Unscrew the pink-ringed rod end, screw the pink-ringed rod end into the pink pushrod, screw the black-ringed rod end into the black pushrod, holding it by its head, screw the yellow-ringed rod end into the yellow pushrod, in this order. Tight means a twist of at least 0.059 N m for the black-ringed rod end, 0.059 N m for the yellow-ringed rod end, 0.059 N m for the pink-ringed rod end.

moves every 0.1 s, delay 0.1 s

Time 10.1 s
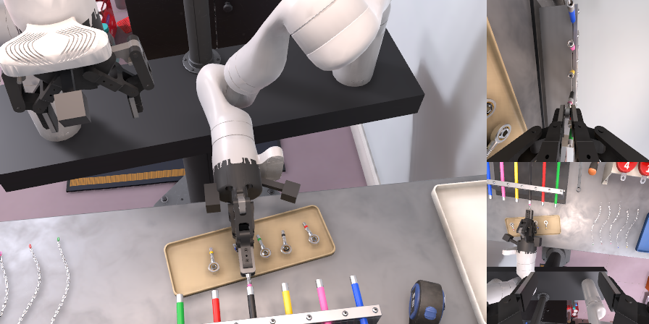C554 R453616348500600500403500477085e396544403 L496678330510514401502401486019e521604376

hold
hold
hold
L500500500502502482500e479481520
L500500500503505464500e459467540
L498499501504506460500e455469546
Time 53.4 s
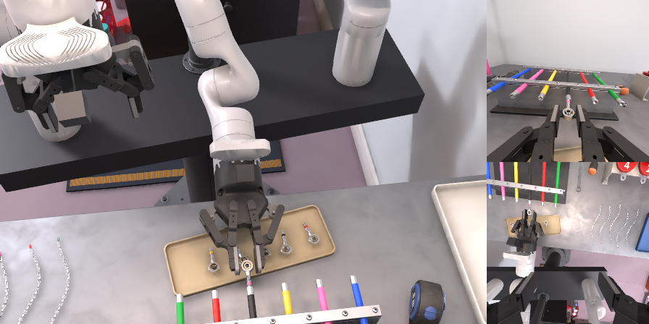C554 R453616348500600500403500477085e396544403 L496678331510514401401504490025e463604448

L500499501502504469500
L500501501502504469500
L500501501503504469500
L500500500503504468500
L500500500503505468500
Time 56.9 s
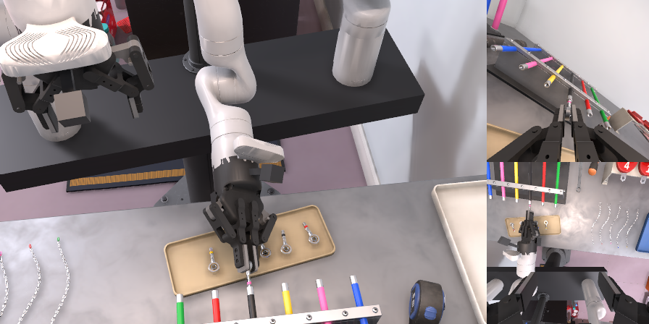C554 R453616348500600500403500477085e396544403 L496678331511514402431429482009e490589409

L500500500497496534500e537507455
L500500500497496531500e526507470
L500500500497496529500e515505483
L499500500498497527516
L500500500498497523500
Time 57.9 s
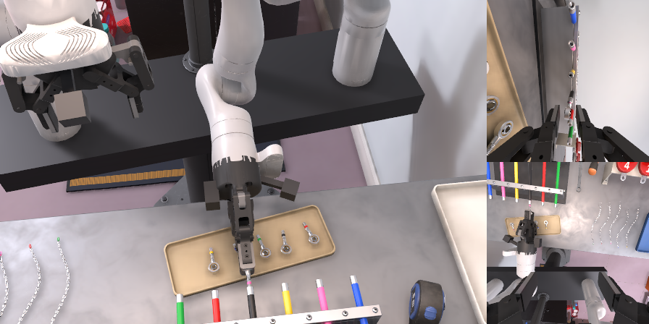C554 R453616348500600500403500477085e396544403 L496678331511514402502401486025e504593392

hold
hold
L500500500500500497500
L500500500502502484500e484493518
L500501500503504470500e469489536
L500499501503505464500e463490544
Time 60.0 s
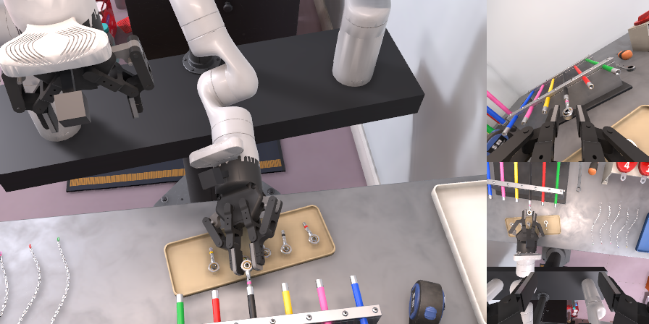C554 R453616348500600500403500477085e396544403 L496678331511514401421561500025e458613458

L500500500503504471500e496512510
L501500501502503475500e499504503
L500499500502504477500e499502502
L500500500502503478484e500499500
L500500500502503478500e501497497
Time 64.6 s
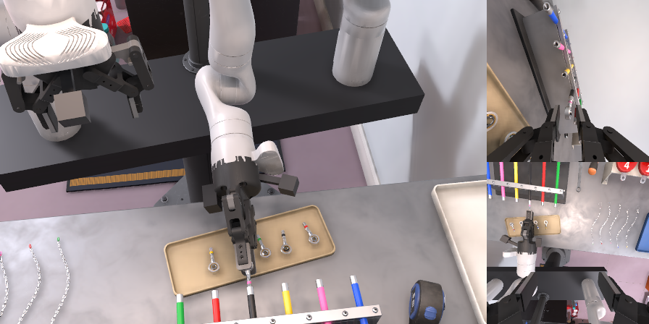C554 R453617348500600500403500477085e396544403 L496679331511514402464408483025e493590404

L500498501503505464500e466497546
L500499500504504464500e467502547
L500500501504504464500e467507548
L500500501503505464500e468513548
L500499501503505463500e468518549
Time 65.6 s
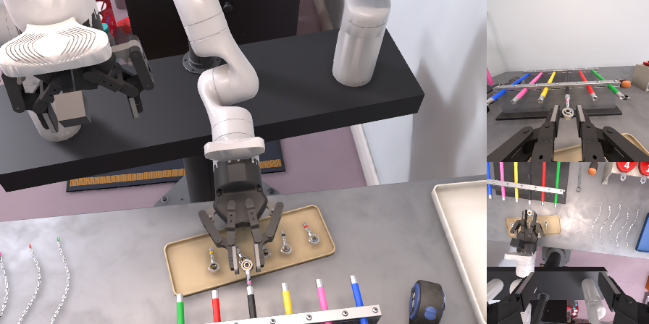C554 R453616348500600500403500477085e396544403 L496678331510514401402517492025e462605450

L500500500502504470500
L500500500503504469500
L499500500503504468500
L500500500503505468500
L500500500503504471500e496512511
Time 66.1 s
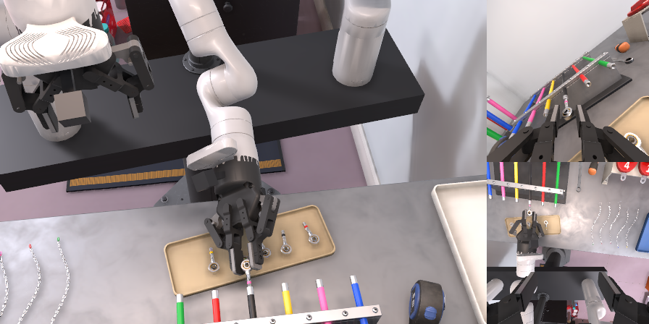C554 R453616348500600500403500477085e396544403 L496678331510514401429570503025e457614459

L501499501502503475500e498505505
L499500501502504477500e499502503
L501500500502503478484e500500499
L500500500502503478500e500501501
L500500500502503478500e500500500
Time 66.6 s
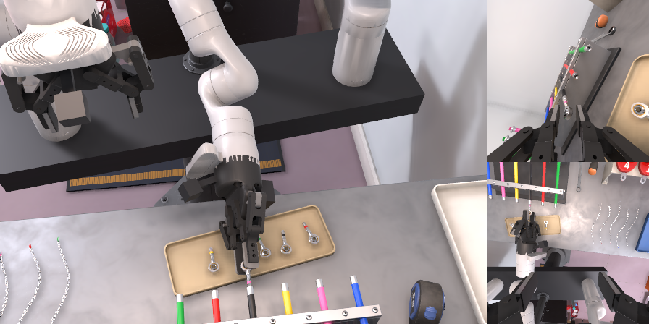C554 R453616348500600500403500477085e396544403 L496678331510514401468594510025e457616461

L500500500502503478500e501497497
L500500499502503480500e500499499
L500500499500500497500e502495496
L500500500498497520497e505487488
L500500500497496531500
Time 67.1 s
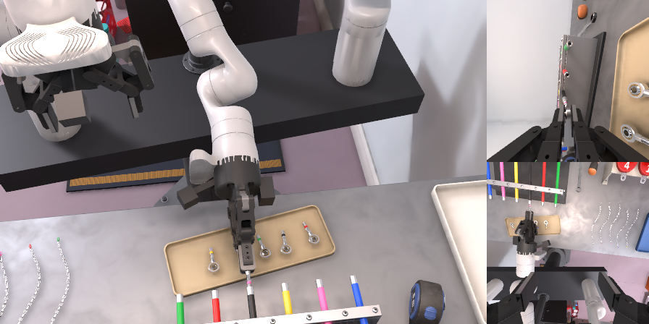C554 R453616348500600500403500477085e396544403 L496678331511514402479597511009e458613458

L500500500497496532500
L500500500498496531500
L500500500498496531500
L500500500497496530500
L500500500497495530500
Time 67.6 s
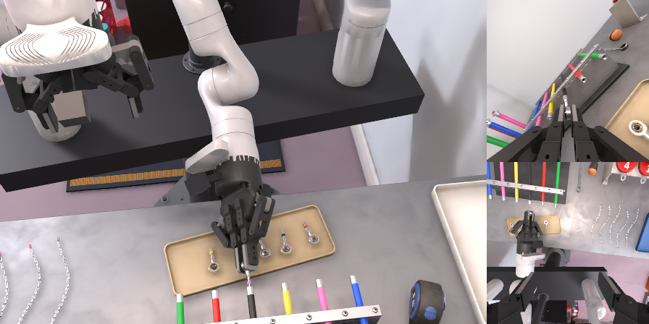C554 R453616348500600500403500477085e396544403 L496678331510514401427568502009e462604449

L500500500498495530500
L500500500498496529500
L500500500497496528500
L500500500497496528500
L500500500497496530500e515485474
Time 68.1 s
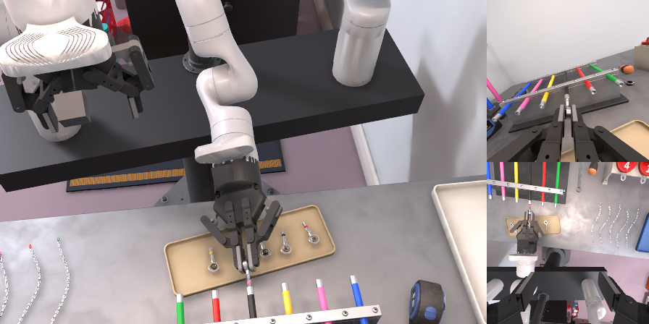C554 R453616348500600500403500477085e396544403 L496678331511513401402518492009e467599441

L500500500497495534500e526478457
L500500500497495537500e533478449
L500500500497495537500e536483447
L500500500497495536500e537490448
L500500500497495535500e537495451
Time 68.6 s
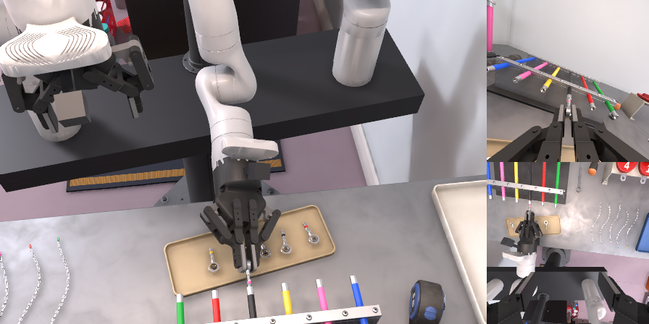C554 R453617348500600500403500477085e396544403 L496678331511513402414451484009e484589416

L500500500497496532500e534500456
L500500500497496529500e531504461
L500500500498496528500e527506467
L500500500498497528500e519505479
L500500500497497528500e512504487
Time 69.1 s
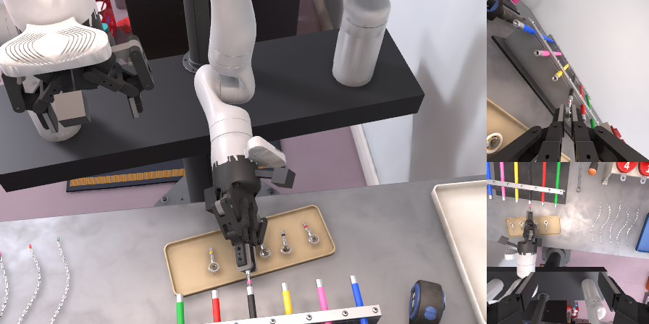C554 R453616348500600500403500477085e396544403 L496678331511514402457411483009e500591397

L500500500497496527500e509504489
L500500500498496525516
L500500500498497522500
L500500500499498516500
L500500500500499508500
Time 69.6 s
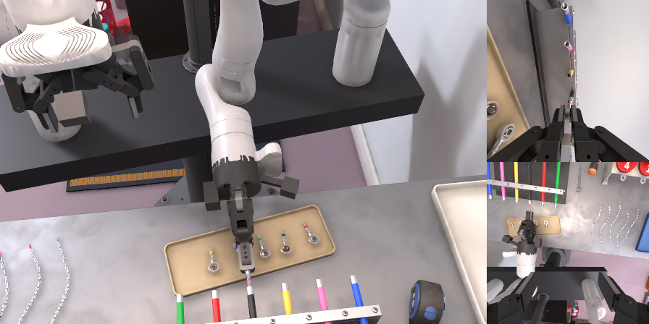C554 R453616348500600500403500477085e396544403 L496678331511514402500401486019e504593392

hold
hold
L500500500500500499500
hold
hold
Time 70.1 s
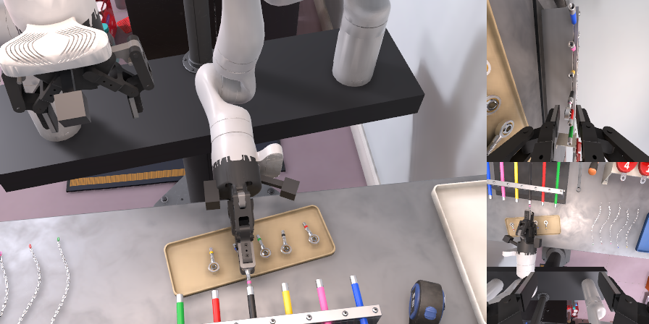C554 R453616348500600500403500477085e396544403 L496678331511514402502401486025e505592392

L500501500501502484500e483494518
L500501500503505468500e467489537
L499499501503505464500e463489545
L501499501503504464500e465494545
L500499501504505464500e466498546
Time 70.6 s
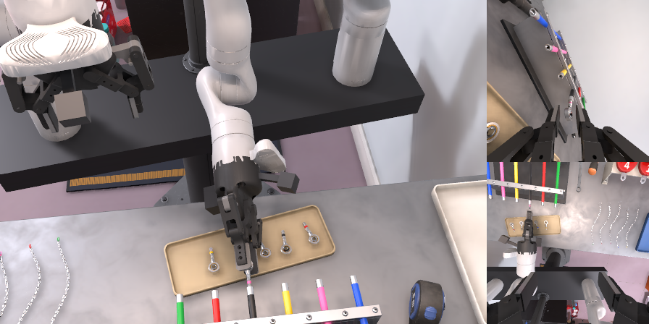C554 R453617348500600500403500477085e396544403 L496679331511513401452414483025e489589409

L500499500504505464500e467502547
L500499501503504464500e467507547
L500500502503504463500e468513548
L501500501503505463500e468518550
L500500501504505463500e470523550
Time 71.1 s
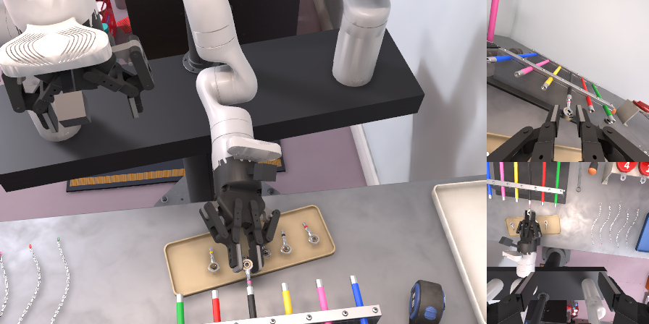C554 R453616348500600500403500477085e396544402 L496678331510513401407466486025e471595434

L500500501503504466500e473527548
L500499501503504468500e479526539
L500499501503504469500e486520527
L500499501502504469500
L501500501502504469500
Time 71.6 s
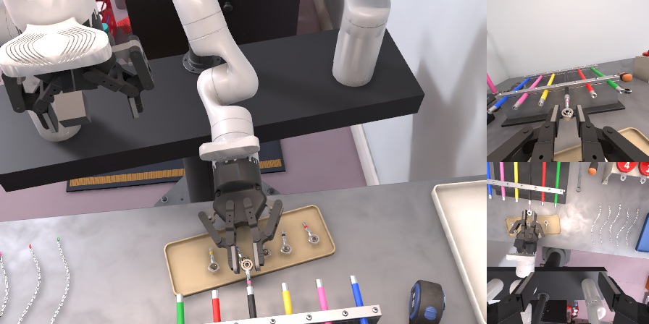C554 R453617348500600500403500477085e396544403 L496678331510513401404528494025e461607452

L500500500503504469500
L499501500503504468500
L500500500503505468500
L500500500503504471500e496510509
L501500500502503475500e499504504
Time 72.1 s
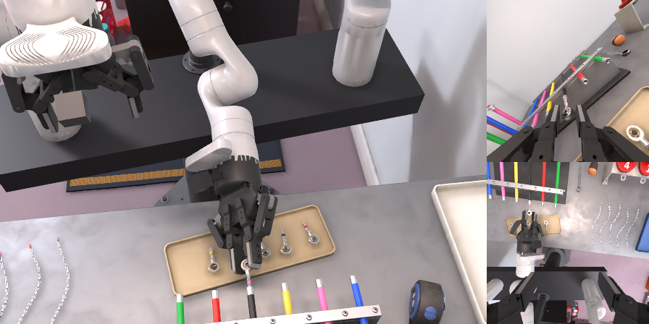C554 R453616348500600500403500477085e396544403 L496678331510514402437578504025e457614460

L499500500502504478500e499503502
L501499500502503478484e500500500
L500500500502503478500e500500501
L500500500502503479500e500500500
L500500500502503478500e501497497
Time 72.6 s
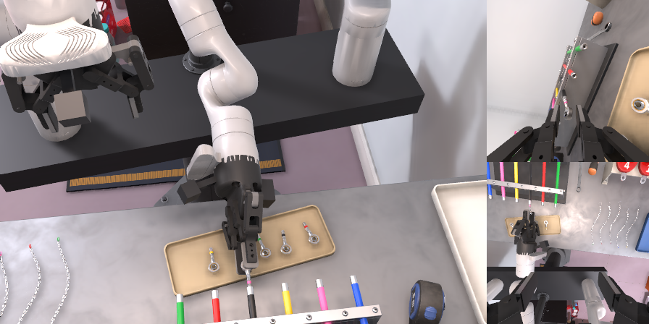C554 R453616348500600500403500477085e396544403 L496678331510514401476596511025e457615460

L500500500502503479500e501498499
L500500500500501495500e501496496
L500500500498498518500e504488489
L500500500498496530500
L500500500498495532500
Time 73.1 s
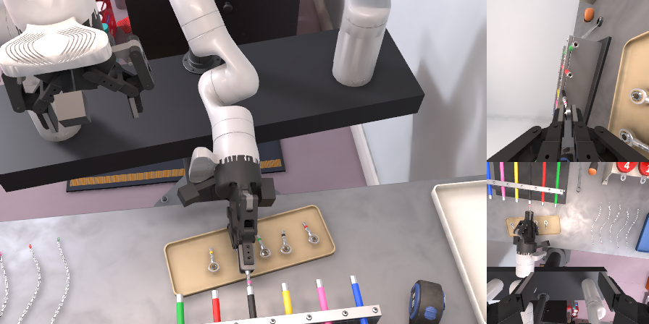C554 R453616348500600500403500477085e396544403 L496678331510514401469594510009e459611456

L500500500497495532500
L500500500497495531500
L500500500497496530500e510483480
L500500500497496530500e517476468
L500500500498496530500e523472459
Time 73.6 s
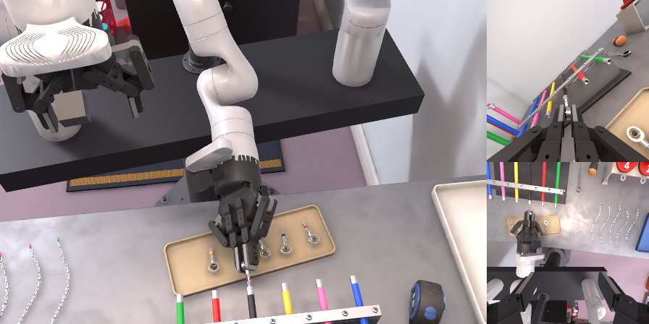C554 R453616348500600500403500477085e396544403 L496678331510513401420560500009e465601444

L500500500498496532500e528473453
L500501500497495535500e533477448
L500501500497495537500e536482446
L500501500497495537500e537488446
L500501499497495537500e538495447
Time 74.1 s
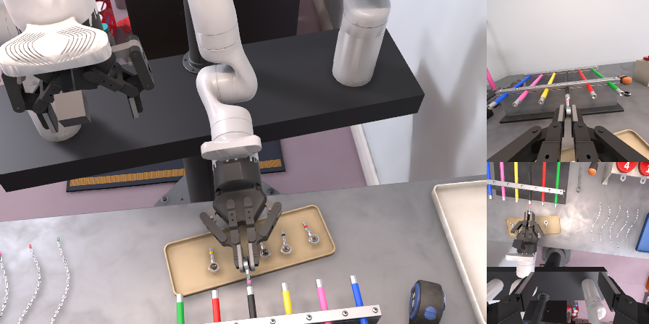C554 R453616348500600500403500477085e396544403 L496678331511513401401497489009e483589417

L500501499497495537500e539501448
L500501499497495537500e541507448
L500500499497495535516e537512454
L500500499497496528500e524510471
L500500499498498519500
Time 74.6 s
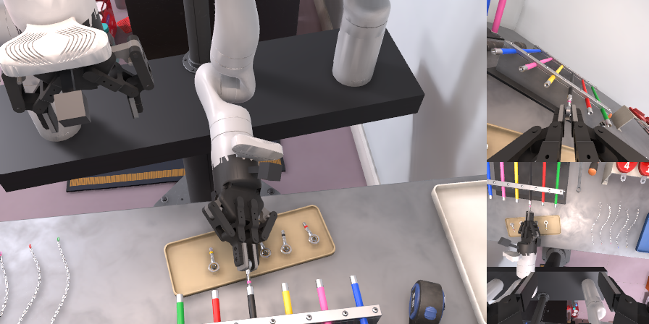C554 R453616348500600500403500477085e396544403 L496678332511514402425436482009e503592394

L500500499499499510500
hold
hold
hold
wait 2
L500501500500501492500
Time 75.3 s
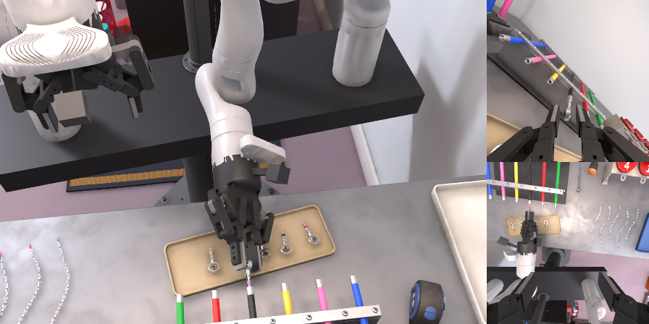C554 R453616348500600500403500477085e396544403 L496678331511514402431429482025e504592393

L500501500501501484500
L500500500502501482500
L500499500502501482500
L500500500501501481500
L499500500501502482500
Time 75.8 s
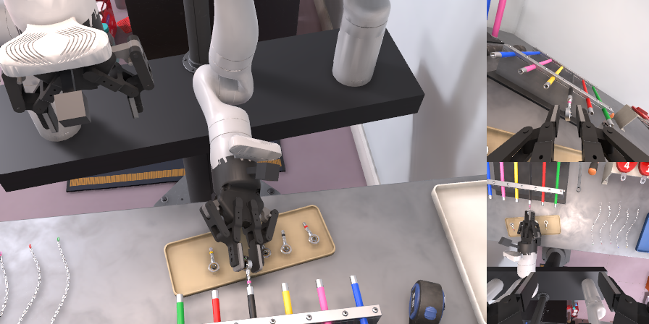C554 R453616348500600500403500477085e396544403 L496678331513513402413453482025e499592397

L500500500502501482500
L501500500502501482500
L499500501501502482500e494502504
L500500500501501482500
L500500500502501482500
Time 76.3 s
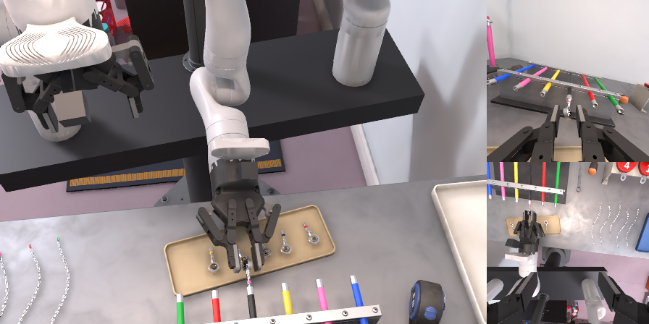C554 R453617348500600500403500477085e396544403 L496678331514511402402487484025e496592400

L500500500502501482500
L500500500501501482500
L500501500501501482500
L500500501502501482500
L500499500502501482500
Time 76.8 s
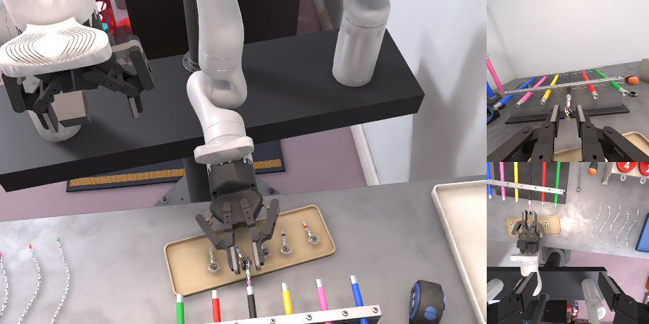C554 R453616348500600500403500477085e396544403 L496678331516509402404522486025e491593404

L499499500501502482500
L500500500501502482500
L500501500502501482500
L499501501502501482500e495503504
L500500500501501482500
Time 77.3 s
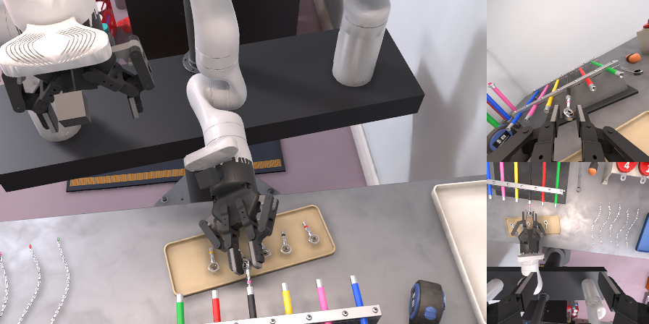C554 R453616348500600500403500477085e396544403 L496678331516508402417555490025e487594407

L501500500501501483500
L500500500501501490500
hold
hold
L500500500500500500484
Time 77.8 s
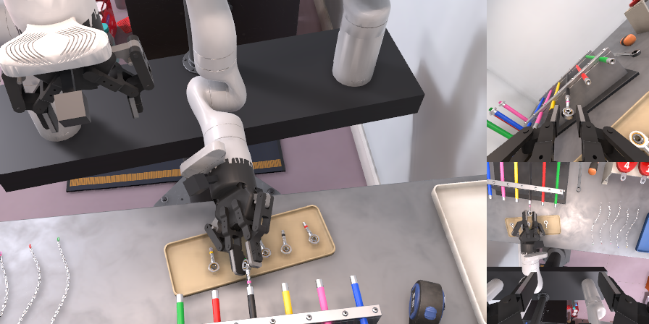C554 R453616348500600500403500477085e396544403 L496678331516506402430571493025e486595408

L500500500
hold
hold
hold
hold
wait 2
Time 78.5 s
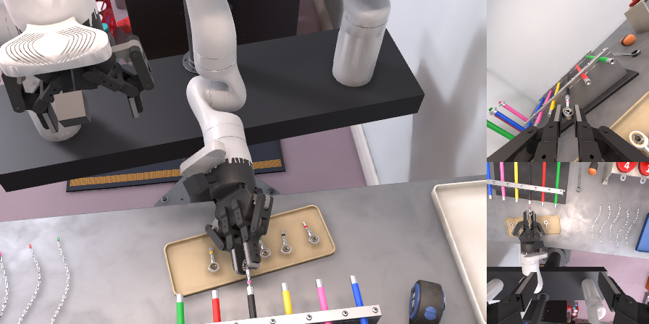C554 R453616348500600500403500477085e396544403 L496678331516506402430571493017e486595408

L500500500500500502500
L500500500499500508500
L500500500499500514500
L500500500498500517500
L500500500498500517500
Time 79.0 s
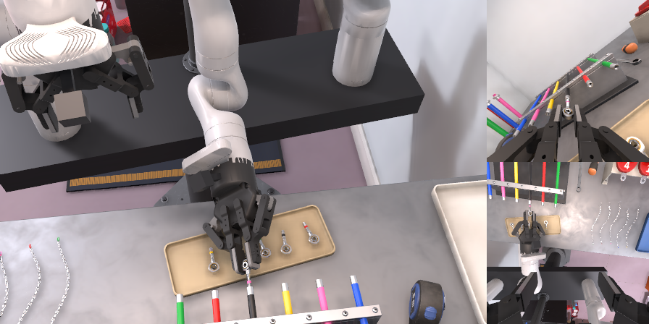C554 R453616348500600500403500477085e396544403 L496678331515507401418556491017e487594406

L500500500499500517500
L500500500499500517500
L500500500498500517500
L500500500498500517500e508500491
L500500500499500517500e509500490
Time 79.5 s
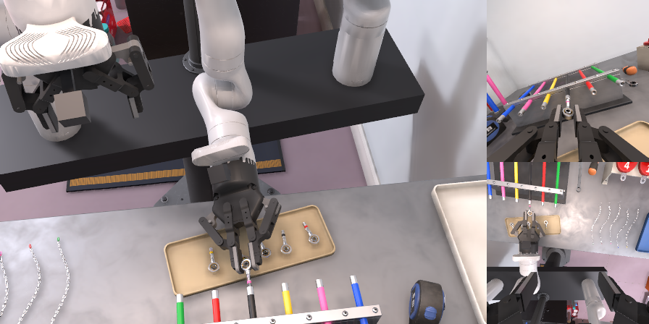C554 R453616348500600500403500477085e396544403 L496678331512508401404526490017e491594403

L500500500499500517500
L500500500498500517500
L500500500498500517500
L500500500499500517500
L500500501499500517500
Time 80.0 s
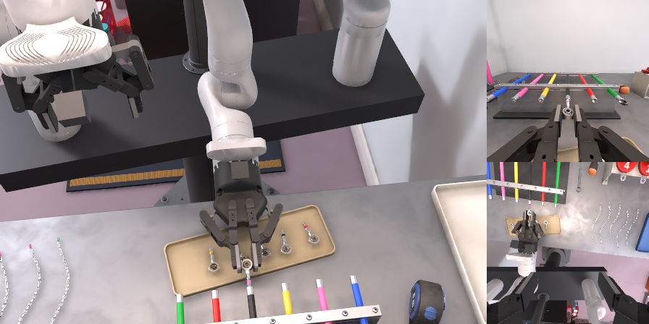C554 R453616348500600500403500477085e396544403 L496678331510508401401492490017e495594399

L500500501498500517500
L500500501498500517500
L500500501499499517500
L500500500499500517500
L500500501498500517500
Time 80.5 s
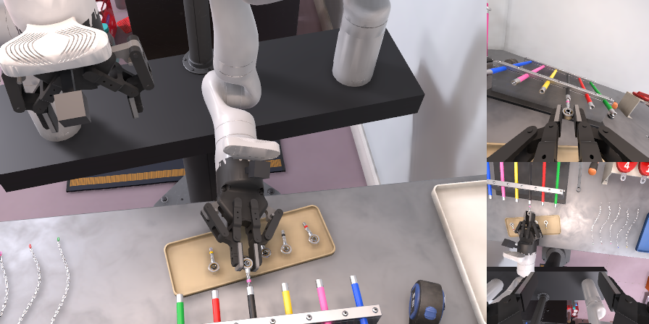C554 R453616348500600500403500477085e396544403 L496678332507508401409460490017e498596395

L500500501498500517500e508506490
L500500501498500517500
L501500500499500516500
L500500501499500510500
L500500500
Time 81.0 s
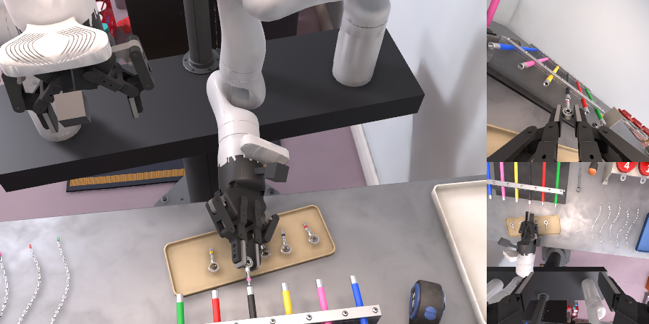C554 R453616348500600500403500477085e396544403 L496678332505506400424435492017e501598391

hold
hold
L500500501
L500500502
L500500504
L501500505
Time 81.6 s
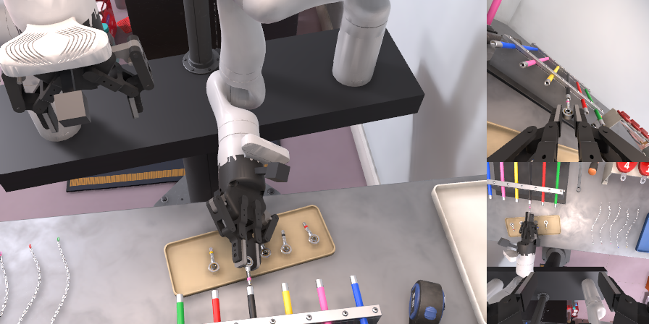C554 R453616348500600500403500477085e396544403 L496678333506506400424435492017e501598391

L506500505e495499505
L512500505500500501500e492498508
L519500505500500503500e494499506
L526500505500500503500e495500504
L533500504500500503500e497504500
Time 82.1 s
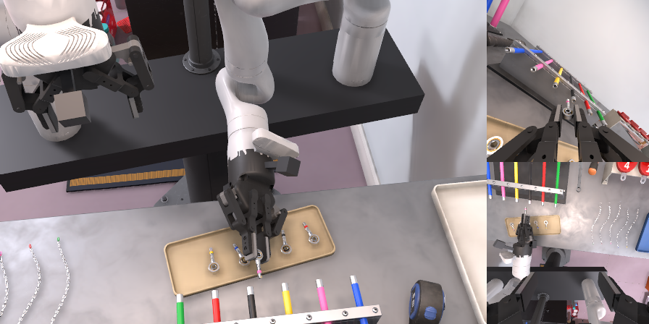C554 R453616348500600500403500477085e396544403 L503678336505506400426433492017e498598394

L536500503500500503500e497507498
L533500501499500503500e499508495
L525500500e499508496
L517500498500499501500e497505499
L509500497500499501500e497502501
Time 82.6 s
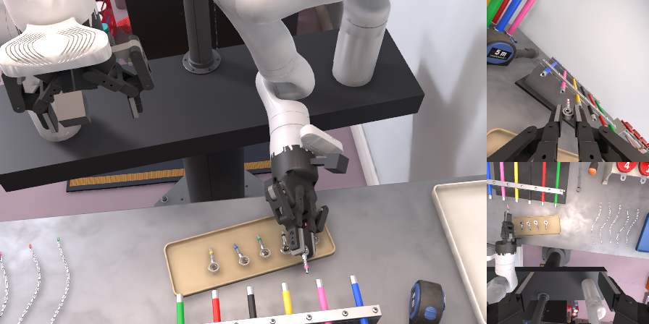C554 R453616348500600500403500477085e396544403 L519678337504506400429430493017e497602392

L504500497e498500501
L501500498
hold
hold
hold
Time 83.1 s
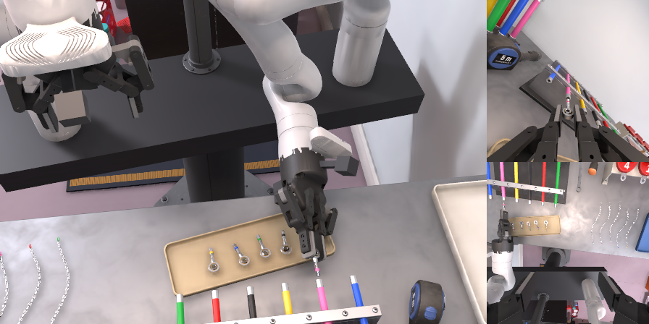C554 R453616348500600500403500477085e396544403 L521678336505506400430429492017e497601392

hold
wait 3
L500500500499500503500
L500500500499500506500
L500501500499500507500e500504498
L500500499499501507500e496504501
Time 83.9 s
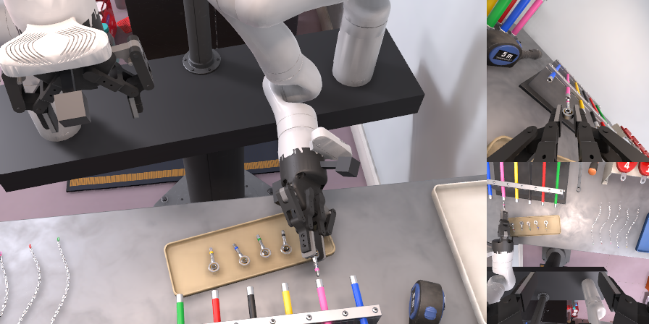C554 R453616348500600500403500477085e396544403 L521678336505505400436424493017e497602391

L500500499499501507500e494505502
L500500500499500506500e495504502
L500500499499499504500e497503501
L500500497500500503500
L500501497
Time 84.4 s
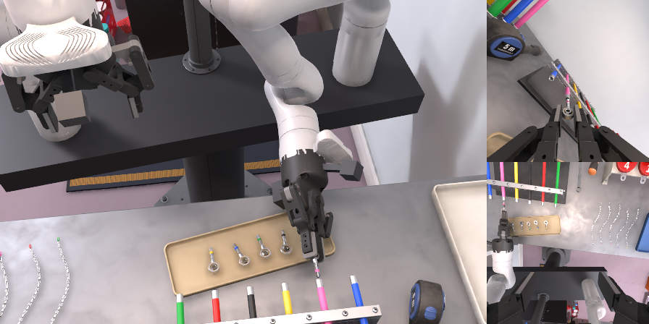C554 R453616348500600500403500477085e396544403 L521679335504504400443418495017e496604392

L500500497500500500500
L500499497
hold
L500500499500500499500
L500500498500500497500
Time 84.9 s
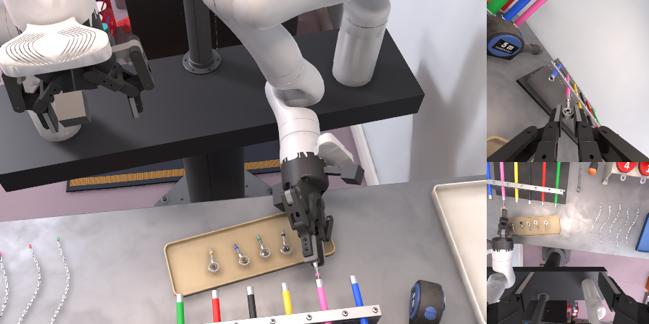C554 R453616348500600500403500477085e396544403 L521678334504504400443418495017e496603392

L500500498500500491500
L500500498501500485500
L500500498502500482500
L500500498502500481500
L500500498501500482500
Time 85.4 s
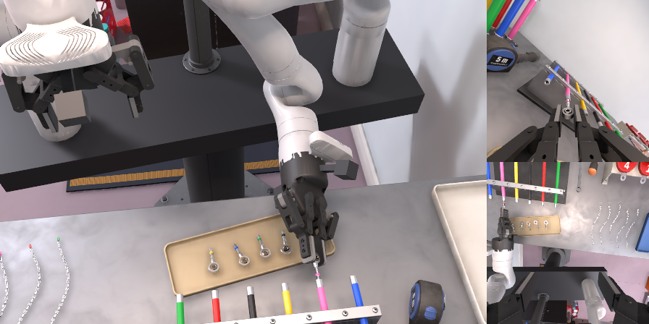C554 R453616348500600500403500477085e396544403 L521679334505506400423437492017e492601396

L500500498501500482500
L500500498501500482500
L500500498501500482500
L500500498502500481500
L500499498502500481500
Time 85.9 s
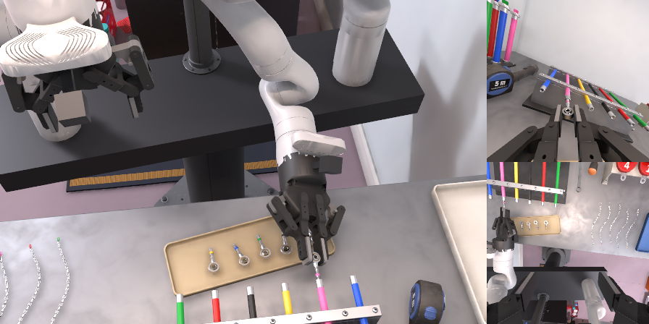C554 R453616348500600500403500477085e396544403 L521678334508507401406467490017e487600402

L500500498501501482500
L500500498501501482500
L500499498501500482500
L500500498502500482500
L500500498502500481500
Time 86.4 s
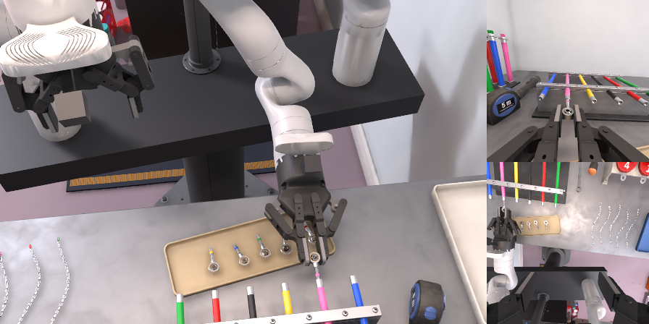C554 R453616348500600500403500477085e396544403 L521678334510508401400501490017e482600408

L500500498501500481500
L500500499501500482500
L500500499501500482500
L500500499502500482500
L500500499502500482500
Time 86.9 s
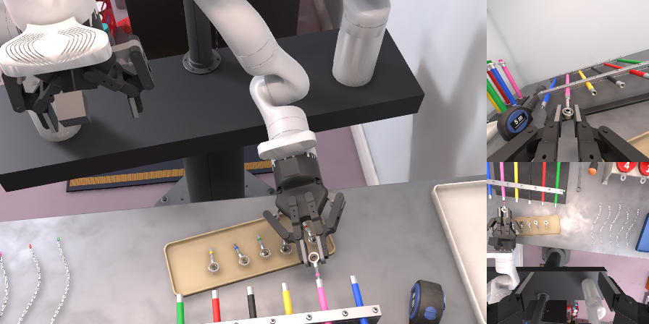C554 R453616348500600500403500477085e396544403 L521678334513508401407536490017e477601415

L500500499502501482500
L500500499501501483500
L500500499501500489500
hold
hold
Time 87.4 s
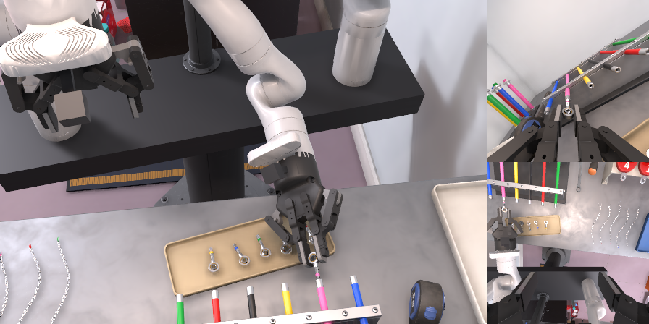C554 R453616348500600500403500477085e396544403 L521678334514507401418557492017e474603419

L500500501
L499500502
hold
hold
hold
L499500501
L500500500500500500510
L500500500500500500508
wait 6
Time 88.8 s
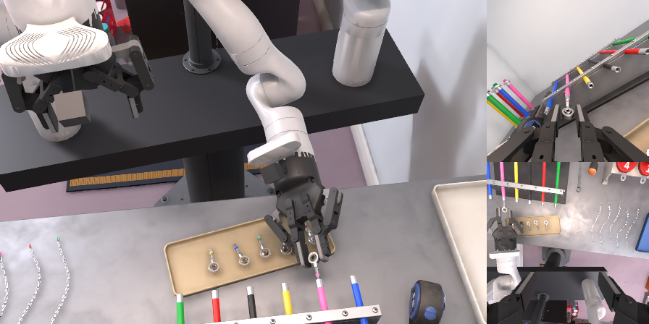C554 R453616348500600500403500477085e396544403 L521678334514507401418557492027e474603419

L500500500500500502500
L500500500499500508500
L500500500499499514500
L500499500499498517500
L500499500498498518500
